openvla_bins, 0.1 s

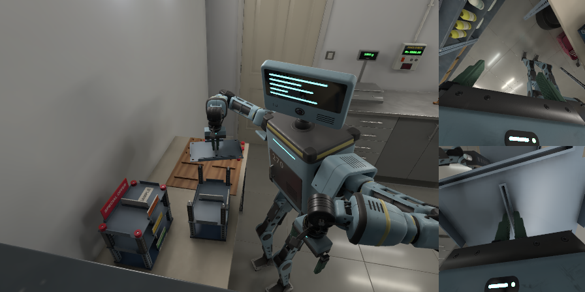R -21 9 1258, 1 82 58, -99 7 -8, 10. L 279 347 746, 0 82 57, -37 -53 76, 110. Base. Camera 1032, 0 -82 -58

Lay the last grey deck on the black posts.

128 133 119 127 145 140 1 128 128 128 128 128 128 255 128 128 128
